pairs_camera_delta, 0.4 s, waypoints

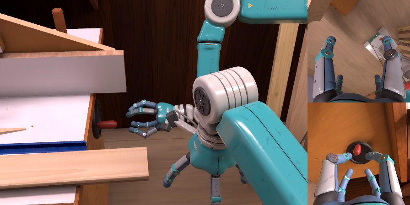R -62 50 899, -98 10 15, -2 -88 47, 47, tips 0 -31 123, 30 0 123, 0 30 123, -30 0 123. L 98 146 568, 0 73 68, -5 -68 73, 126, tips 0 73 123, 73 0 123, 0 -73 123, -73 0 123. Camera 1423, 0 -73 -68

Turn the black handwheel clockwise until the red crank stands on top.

R: position x=-16 y=+15 z=+6 rotation rx=+20.2 ry=-11.4 rz=+1.4 grip=+1 thumb thumb_x=+0 thumb_y=+0 thumb_z=+0 index index_x=+0 index_y=+0 index_z=+0 middle middle_x=+0 middle_y=+0 middle_z=+0 ring ring_x=+0 ring_y=+0 ring_z=+0
